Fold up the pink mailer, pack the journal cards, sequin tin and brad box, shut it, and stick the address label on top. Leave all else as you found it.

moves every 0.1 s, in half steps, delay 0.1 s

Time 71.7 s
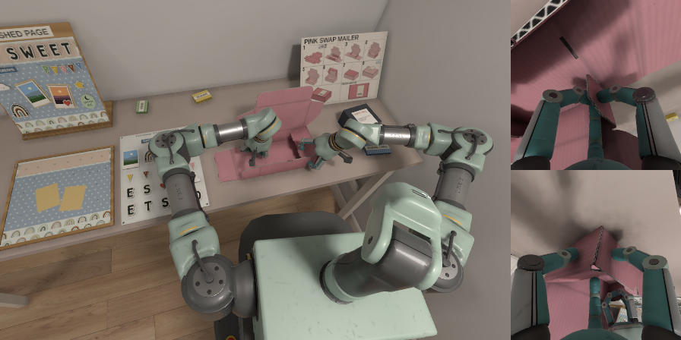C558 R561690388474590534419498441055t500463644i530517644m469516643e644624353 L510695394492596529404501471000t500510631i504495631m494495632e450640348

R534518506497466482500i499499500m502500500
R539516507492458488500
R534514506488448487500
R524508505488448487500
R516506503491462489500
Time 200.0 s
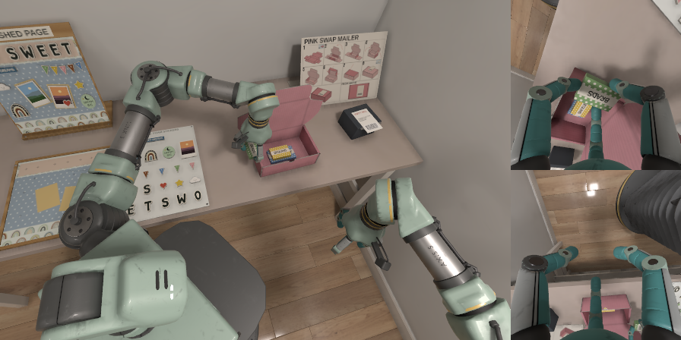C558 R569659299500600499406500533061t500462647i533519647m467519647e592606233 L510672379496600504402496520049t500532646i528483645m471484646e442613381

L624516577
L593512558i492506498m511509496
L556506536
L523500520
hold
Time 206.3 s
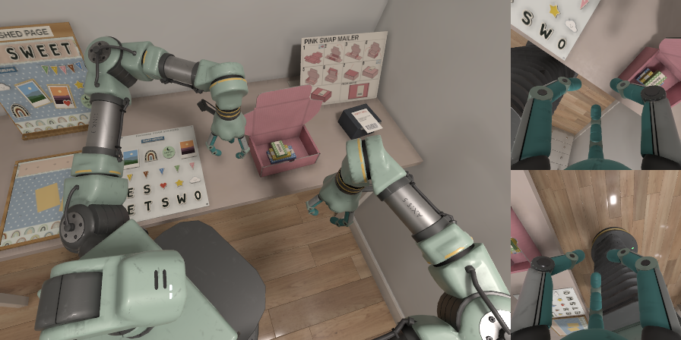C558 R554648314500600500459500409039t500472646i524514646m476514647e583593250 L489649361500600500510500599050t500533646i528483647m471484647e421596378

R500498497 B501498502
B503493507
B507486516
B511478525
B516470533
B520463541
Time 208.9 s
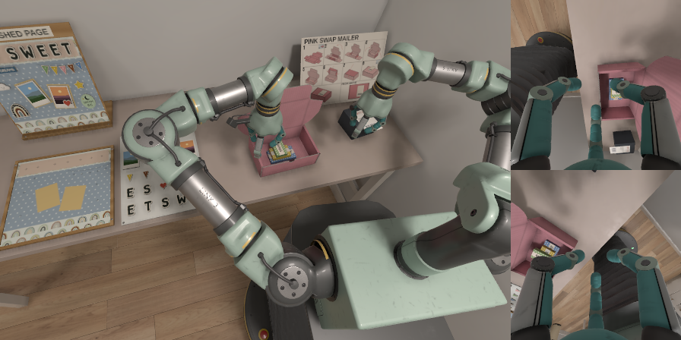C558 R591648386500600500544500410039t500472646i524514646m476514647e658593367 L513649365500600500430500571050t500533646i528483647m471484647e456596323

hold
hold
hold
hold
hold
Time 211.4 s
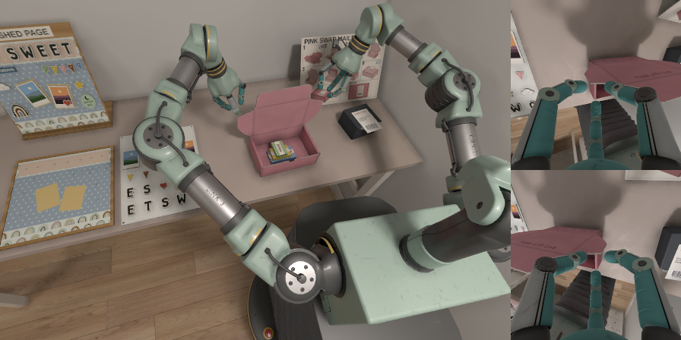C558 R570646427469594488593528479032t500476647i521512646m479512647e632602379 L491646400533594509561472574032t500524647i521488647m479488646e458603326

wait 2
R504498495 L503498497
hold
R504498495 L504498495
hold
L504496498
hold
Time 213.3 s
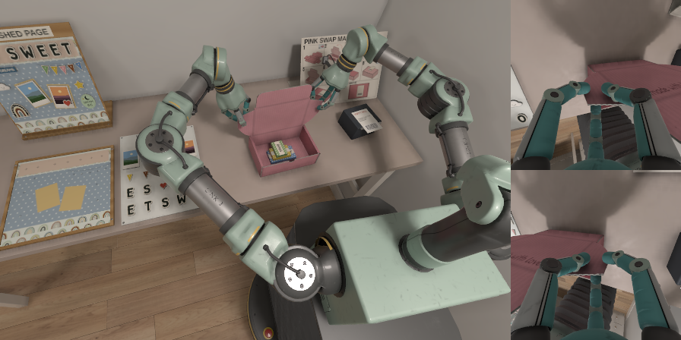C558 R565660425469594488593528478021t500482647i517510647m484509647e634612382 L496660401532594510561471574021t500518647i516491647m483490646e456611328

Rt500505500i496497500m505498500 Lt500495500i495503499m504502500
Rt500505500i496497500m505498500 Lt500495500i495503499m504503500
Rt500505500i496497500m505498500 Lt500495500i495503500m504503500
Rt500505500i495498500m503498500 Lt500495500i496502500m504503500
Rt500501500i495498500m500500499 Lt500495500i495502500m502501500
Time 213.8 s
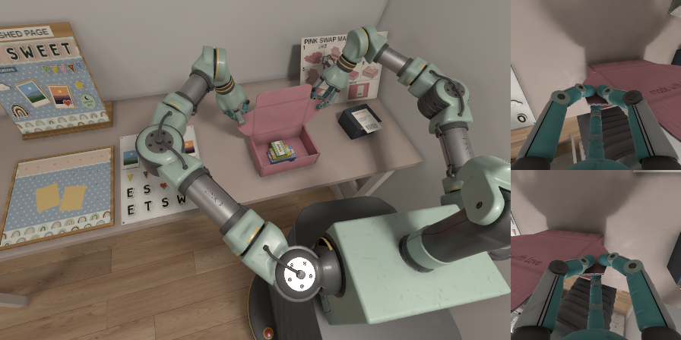C558 R565660425468594488593528478007t500490647i511506647m490506647e634612382 L496660401532594510561471574006t500510647i508495647m489494647e456611328

Rt500499500i495497500 Lt500494497i493504496m507504496
Rt500502499i498499499m503498499 Lt500485490i480511485m520512486
Rt500513494i486492491m516490491 Lt500476482i470517472m531518474
Rt500522486i475486479m528484479 Lt500480487i475514479m526515480
Rt500527480i468482469m534481469 Lt500483489i478513482m523513483
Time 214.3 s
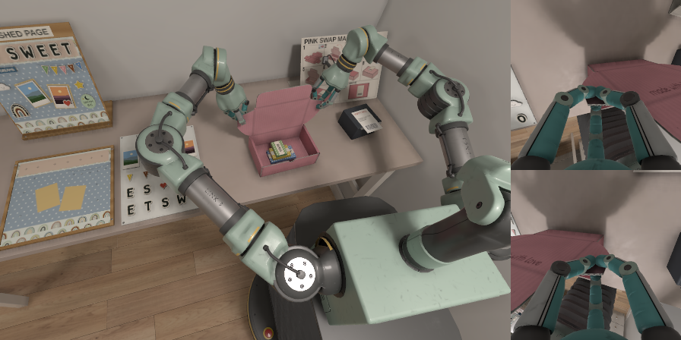C558 R565660425469594488593528478001t500492646i507503647m490505647e634612382 L496660401532594510561471574000t500506646i505497646m491495646e456611328

Rt500526481i469483470
R504498495i470483471m533481471 L503496497
hold
hold
R504498495 L504498495
hold
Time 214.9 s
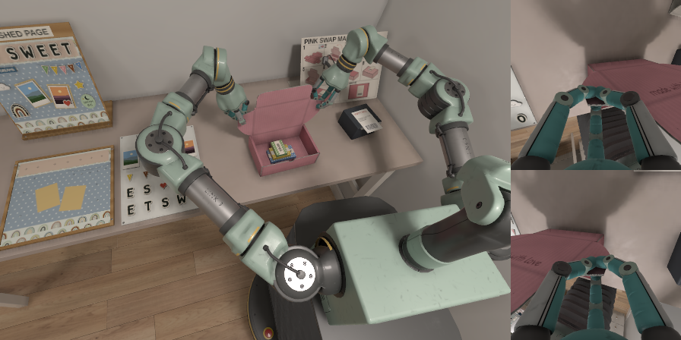C558 R565660424468594488593529479000t500494645i505503645m492505646e634612382 L496660401532594510561471574000t500506646i505497646m491495646e456611328

R504498493502504501500 L504498493500496500500
R506496484504526501500 L508496485503474500500
R510496474506552502500 L510494477506448502500
R512494465507574504500 L515494468509426502500
R509494460509582505500 L520494465510418501500
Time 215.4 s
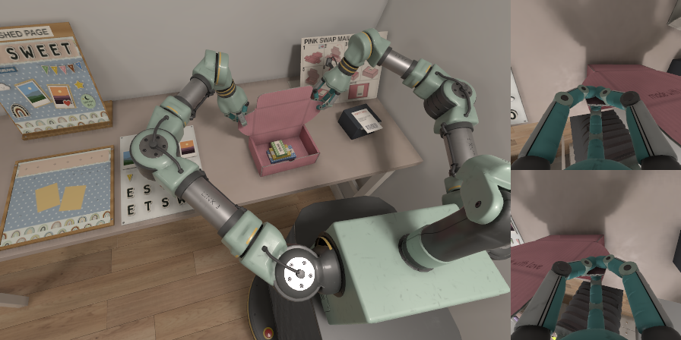C558 R566660423467594495589529465000t500494645i506503645m492505646e639612382 L497660399530594516549471582000t500506646i505497646m491495646e454612325

R503496460508586507500 L523494467511414499500
R497496460506586508500m531480471 L527496473510414498500m522514483e489494479
R492498464505584510500 L531496477508416497500t500482488i475513480m523516482
R486498464505584510500 L536498481508416497500t500479486i472514476m525518479
R483498464505582510500m530479472 L539496483510418495500t500477483i469516472m527520475
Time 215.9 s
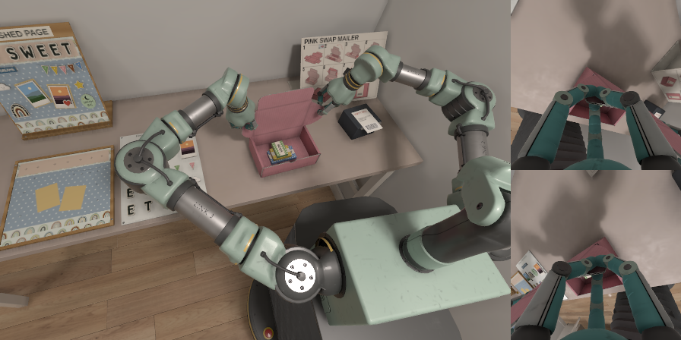C558 R567660416467593519555535424000t500494645i506502646m494506646e651612380 L500660394514592535497465594000t500506645i507498646m493494645e449611317

R478498465502582510500 L540496487508418494500t500476482i468517471m529520473
R477498469498578514500 L538496490508422488500i469517471
R474498472494574519500 L538498493507426483500
R474498478490572523500 L537498498507428474500
R473498479488568526500 L536500502505432470500
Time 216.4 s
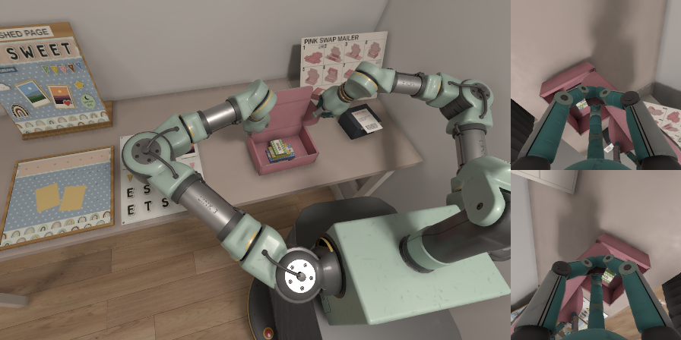C558 R563660411474590535505537407000t500494645i506502645m493505646e648611380 L506660392499590544448462576000t500506645i505497645m492495645e452609321

R473498485485568527500 L533498505504434469500
R471500488480566525500 L530498508499436467500m531518472
R470498492478566526500 L530498511498434466500
R473498495477560523500t500520487i475487480m525484480 L526498512494440468500t500476483i470516472m530518473
R487498497487530512500t500507496i491495494m510494494 L515498508496470483500t500485489i478511482m523514482
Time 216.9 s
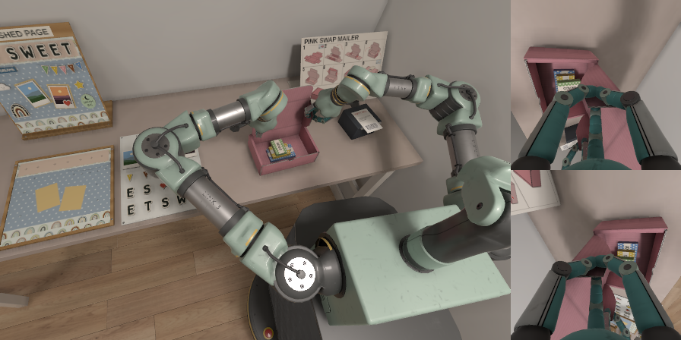C558 R558660409475590537462526411000t500494645i506502645m492505646e643614382 L511660393498590544416475547000t500506645i506498645m492495646e455612327

R504498498501492498500t500499500i500501500m500500499 L501496498500506503500t500501497i496500495m506504494
R517498499513464488500t500498500i502501500m499501499 L489496491504536517500t500513501i510492501m492496500e490488484
R524498500519450482500t500501500i500500499m501500499 L483496485504550525500t500507502i506494502m496498501e486486477
R526496504517446480500t500500499i500500499m501500499 L479496487502554525500t500514503i512490503m488494502
R525496508513446479500t500494499i505503500m496503499 L478498492499554526500t500514501i515489501m488493501
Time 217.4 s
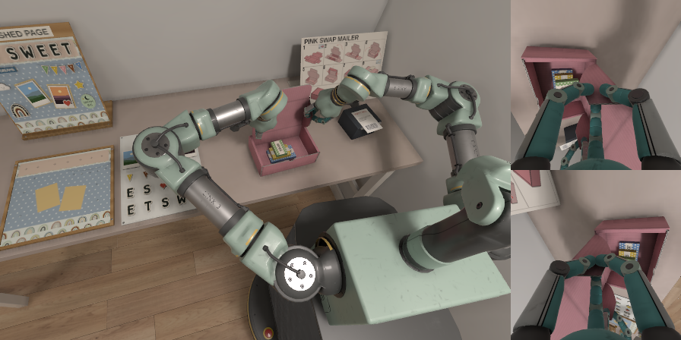C558 R559660409475589537466527410004t500491646i508503646m490506647e643614382 L511660393498589545418473550014t500516646i513494646m487492646e455611327

R524498513510446480500t500483500i513508501m487508500 L476498497497552524500t500511500i515489500
R522496514510448480500t500477500i516511501m485508500 L476496500496552523500i512491500
R522496514510448480500t500486501i515511501m490505501 L476496497496552523500t500501500
R522492511511450481500t500496500i510508500 L477492496496550520500i498501500
R524472500509460487500i502502500 L482472484497540516500i495504500
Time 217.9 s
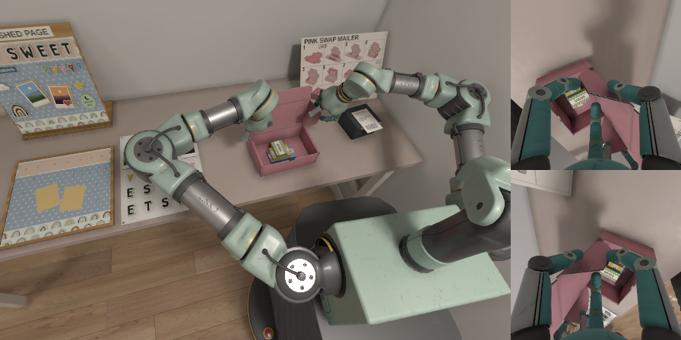C558 R563660412474590534504536407041t500470646i525514647m476514647e647611380 L506660392499590543446463576045t500528647i530482647m476486646e453610323

R526450488504474493500t500502500i498499500 L489448477498526509500i495504500
R527430478501484496500 L494428468499516504500i497502500
R527418476498490499500t500503500i497499500m504497499 L499426459498512499500t500496500i497502500m503502500
R516398482492490501500t500504500i496498500m504497500 L513456434496512486500t500495500i496502500m504502500
R501380493483490504500t500504500i496498500 L530496412490512472500i496502500m504502500
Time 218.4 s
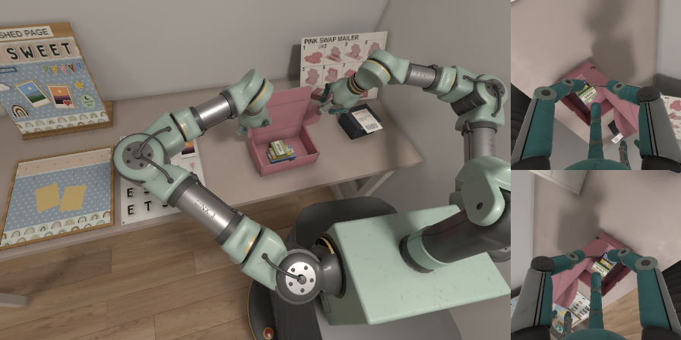C558 R568649410473591532522538410037t500473646i524514646m478513647e652605378 L504650387502591542462462584038t500526647i524486647m477487647e451605317

R475372502473490506500t500502500i497498499m503498499 L548544406483514459500t500497499i496502499m503502499
R448382508468488506500t500508497i489493495m511494495 L561576421481514452500t500492497i490506496m509506496e465574467
R416412511468488506500t500502500i497498499m504498499 L570598447481516449500t500500501i499501500m500501500
R389444514468488506500t500506498i493496497m508496497 L575608470480516450500t500502501m498499501
R375470515471490506500t500497502i504503503m494503503 L575610484480514453500
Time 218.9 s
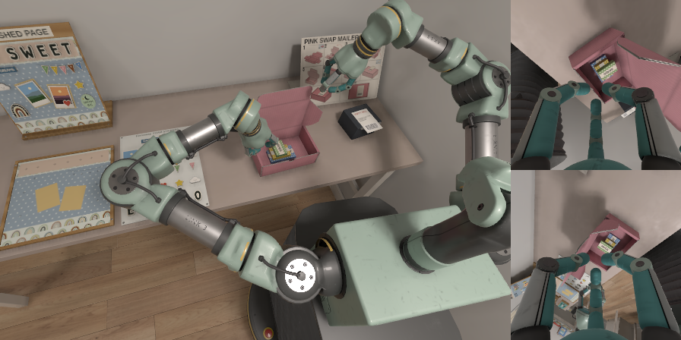C558 R560628410468594513528522406021t500480645i516509644m486508644e643594375 L515660372531590531463482591024t500521646i517490645m483490645e444615309

R378484515473492506500 L572604488482514457500i502499501
R409490510482494505500 L555578492488510468500
R445492505 L536548492493506481500
R479494500t500499500m499501500
Ri501500500
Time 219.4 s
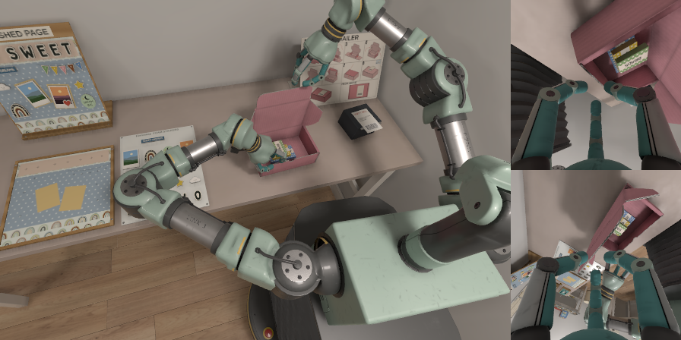C558 R539625412466594497532509406029t500478647i519511647m480511647e614592373 L526677370554582519468500595030t500523647i520489647m480489646e444630311

hold
R501498498500500500500
hold
hold
L501498498
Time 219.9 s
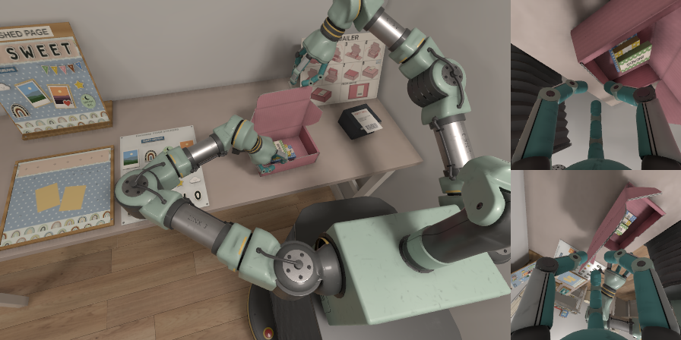C558 R539625413465594497532509406030t500477647i520511647m480511647e612593373 L527678370554582518468500595030t500523647i520489647m480489646e444631312

R505498497
hold
R504504495 L506502500
R492530491 L520526507
R482558487 L536550513
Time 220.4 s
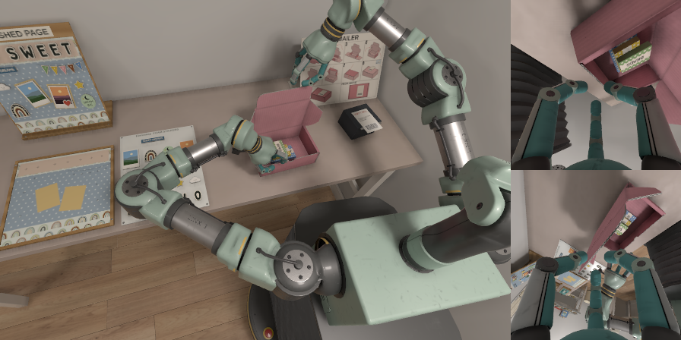C558 R539625412465594497532509406030t500477647i520511647m480511647e612593373 L527678370554582519468500595030t500523647i520489647m480489646e444631312

R475574489500498500500 L545564515
R478570492t500504500i496498500m504498500 L543558514t500496500i496502500m503501500
R486546495t500505500 L529538509t500495500m503502500
Rt500505500i496497500m505497500 L517518505t500495500i496502500m504502500
Rt500505500i495497500m505497500 Lt500495500i496502500m504502500
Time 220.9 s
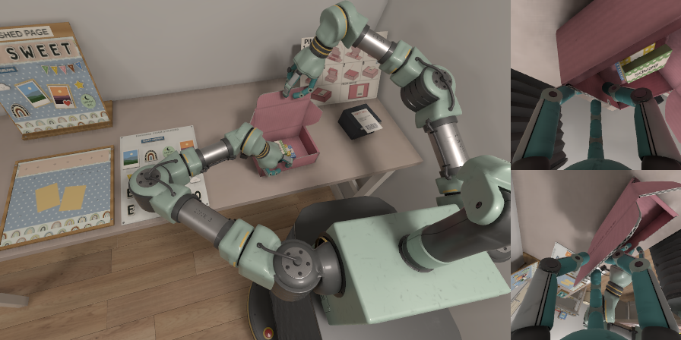C558 R535638411466594497533509406023t500481647i517510647m483510647e613599376 L534689373554582518468500595023t500519647i517490647m482490646e447636318

Rt500505500m505497500 Lt500495500i496502500m504502500
Rt500505500i495497500m505497500 Lt500495500i496503500m504502500
Rt500505500i495497500m505497500 L501498498t500495500i495503500m504502500
Rt500505500i495497500m505497500 Lt500500499i495503500m504502500
Rt500505500i495497500m505497500 Lt500501500i495503500m504502500
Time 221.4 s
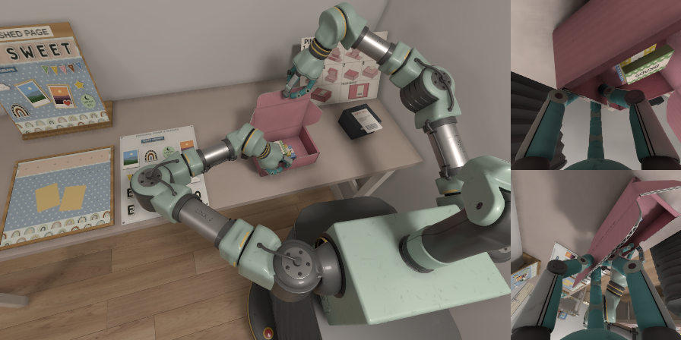C558 R534638411465594497533509406008t500488647i511506647m490506647e613600376 L534689374554582519468500595010t500512647i511494647m488493646e448637319

Rt500500499i494497499m501499499 Lt500502500i495503500m504502500
Rt500502499i497498499m503498499 Li495503499m504503500
Rt500513493i486491490m515491490 Lm504503500
Rt500524486i476485480m526484479 Li497502499m504503500
Rt500529480i469481470m532481470 Lt500494498i492504496m507504496
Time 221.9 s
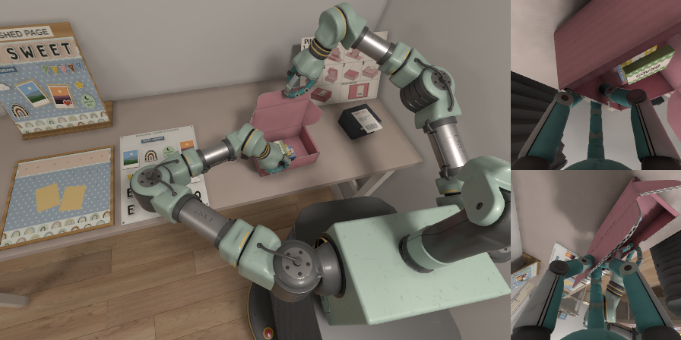C558 R534638411465594497533509406000t500490647i506504646m494504646e613600376 L534689373554582518468500595004t500514647i506497647m492496647e448637319

Ri470481471 Lt500483492i479512485m519511486
Rt500527481 Lt500475484i469517472m529516473
Ri470481471 Lt500474482i467518468m531517470
Lt500474482m531517470
L503496500t500475483m531517471
hold
R503498497 L502498501
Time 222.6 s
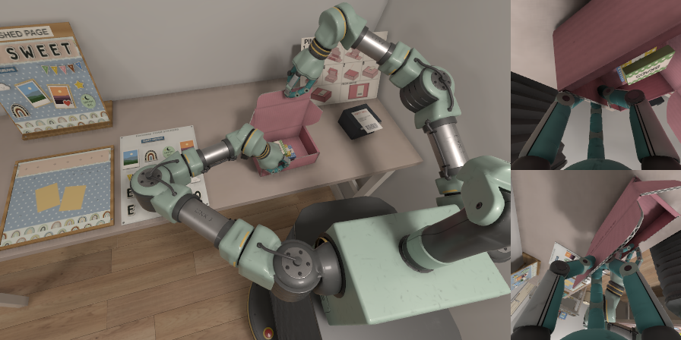C558 R534638411465594497533509406000t500492646i505505646m495504646e613600376 L534689373554582518468500595000t500511645i505498646m495498645e448637319

hold
R502500494502500501500
R508502485514500505500
R514504472528500511500
R519506461538500515500 L503496500
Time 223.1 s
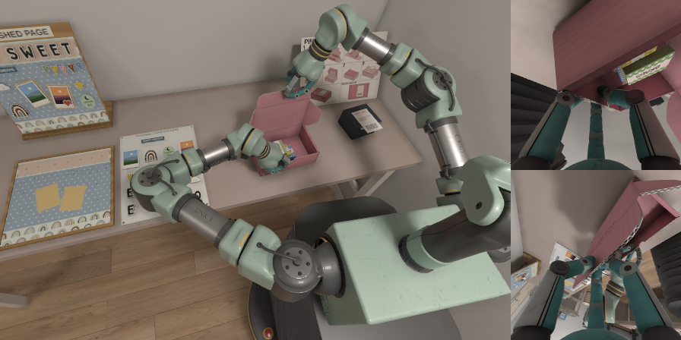C558 R534638410465594500533512406000t500492646i505505646m495504646e614600376 L534690374554582518468500595000t500511645i504498646m495498645e448637319

R521512455545500515500e590524518
R520522453554500518500
R518534455561500522500
R517548459560500523500
R513560467554500521500
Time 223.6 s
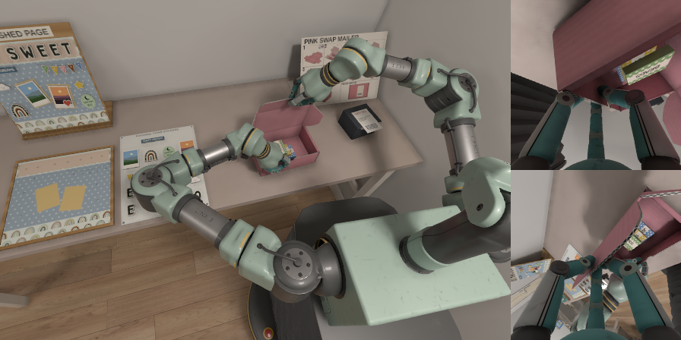C558 R537640403454583531529547417000t500491646i505504645m495504646e632603379 L534689374554582519468500595000t500511645i504498646m495498645e448637319

R508564478538500515500
R505562488523500507500t500521487i476485480m524485480
R504548493t500507497i491494495m509493495
R505536491503500500500t500498501i500500499m499498500
R508530485t500497501i501500499m497498499
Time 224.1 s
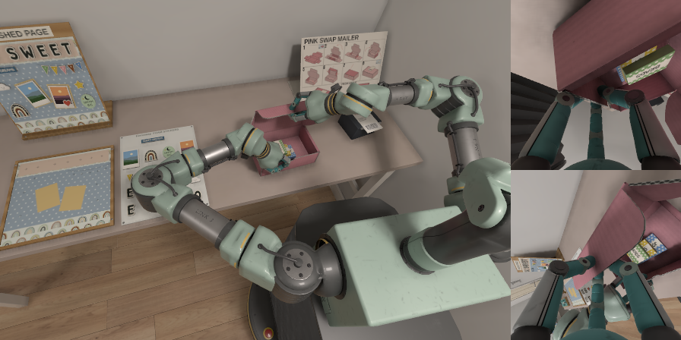C558 R538647399446569549524568431002t500491646i506505647m495508647e639609381 L534689374554582518468500595000t500511645i504498646m495498645e448637319

R508528485t500501500i499500498m499497498
R506526487494502498500t500502499i500500499m499497498
R506532487493502496500t500498499i505503500m493499499
R505538488491502495500t500488498i515508500m484504499
R504540490491500495500t500497499i507503501m490500500
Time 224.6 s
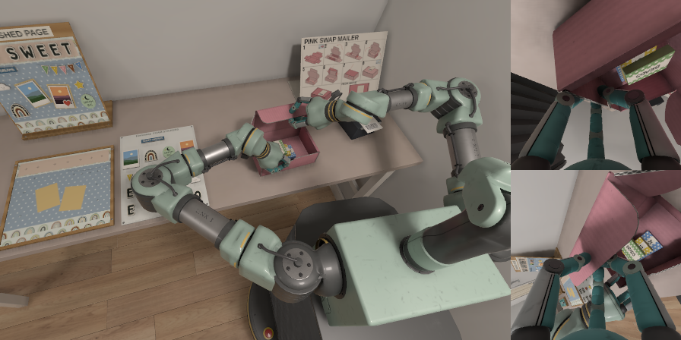C558 R540651397447569549524568430014t500481647i510507646m490510646e640611381 L534689374554582518468500595000t500511645i504498646m495498645e448637319

R503538497493500496500t500493498i510505501m487503500
R500536503t500495499m494502501
R498534509m497502501
R497534513
R495532517t500503500
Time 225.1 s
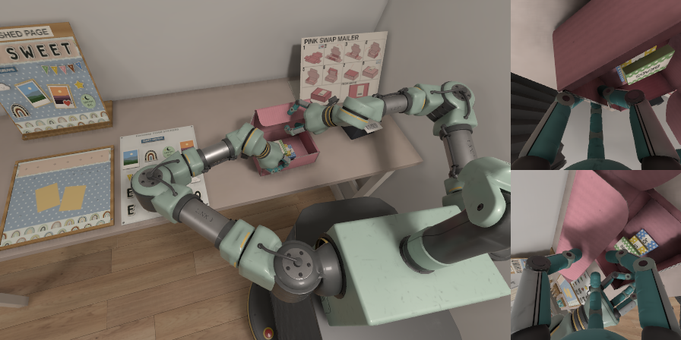C558 R539657397447571547525565429040t500467646i522513647m477513647e639614382 L534689374554582518468500595000t500511645i504498646m495498645e448637319

R494532522t500505500
R493528526t500506500
R496526520494500498500t500497500i507504500m494504500 Lt500481488i474515478m525514479
R506510490480502493500t500489500i511506500m490506500 L503498497t500493496i490506494m509505494
R522490453461502487500t500494500i504502500m496502500 L501498496t500501500i501500500m499500500
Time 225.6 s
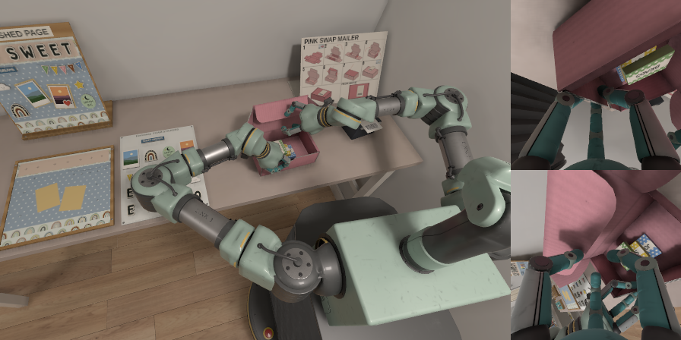C558 R538662400448572546525565428041t500470646i524514647m476514647e638619383 L534689374554582518468500595000t500511645i505498646m495498646e448637319

R548456427442502478500t500490500i508504500m492504500 L502498494t500502500i502499500m499499500
R571426422432500475500t500483499i513507500m487507500 Lt500502500i502499500m498499500
R596404446429500475500t500477499i516509500m484509500 L504496493t500503499i503498499m497498499
R615396478435498480500t500481499 L499490492t500503500i506496500m495497500
R630412518443494495500t500488499 L479458482t500513500i513492500m488493500
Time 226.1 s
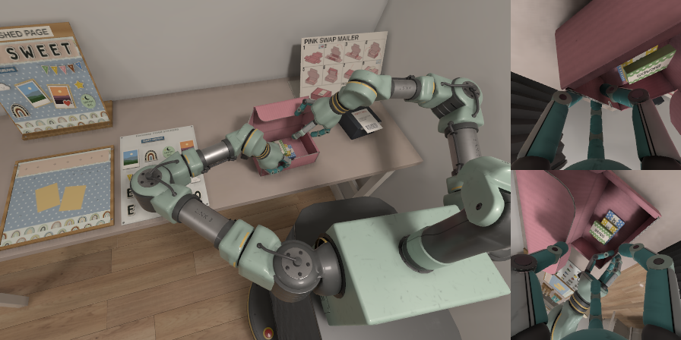C558 R549653388460590515531529409087t500443646i542524647m458524647e642611381 L534689373554582519468500595008t500516646i508496646m491496646e448637319

R638436546448490513500t500501501 L454420470t500523500i519489501m482489501e470456450
R631466572455486530500t500509502 L429392459t500525500i523487500m478486501
R612490590460486542500t500510502 L416382456t500525500i524486500m476485500
R560508608465486546500 L408382459t500518501i520488500m480488500
R505518619469488545500t500503500 L406384468500502497500t500508501
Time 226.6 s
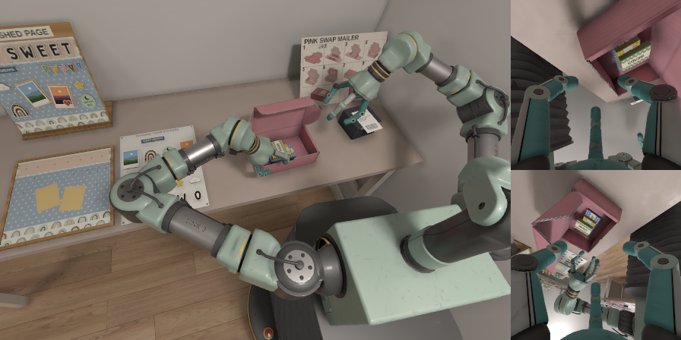C558 R573643399449584482537502407091t500445647i546526647m454526647e661613377 L523673367554582519467500595073t500549646i537479647m464479647e442630309

R465520613474490539500 L417398486499504492500t500502500
R448518596481492531500 L429414505501506487500
R449516583485494527500 L444428518500508484500
R458512567489496522500 L450430533499508483500
R473506543492498515500 L446426556499512477500
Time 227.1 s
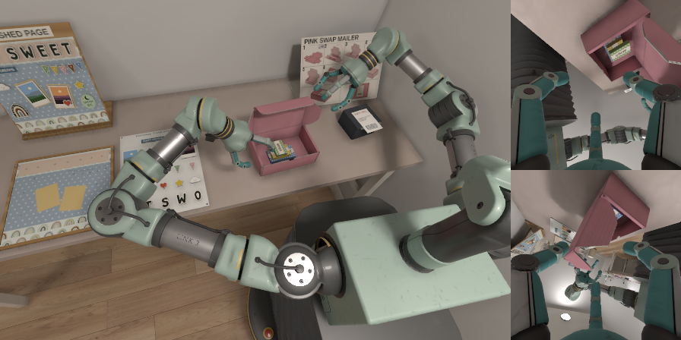C558 R567647419432565465543496410090t500447647i546526647m454526647e649622382 L508655367560578517470502595090t500553647i545474647m455474647e438624297

L446432586500514473500
L457456616501514472500
L472484635501514474500
L485506641501512477500
L493514627502510480500
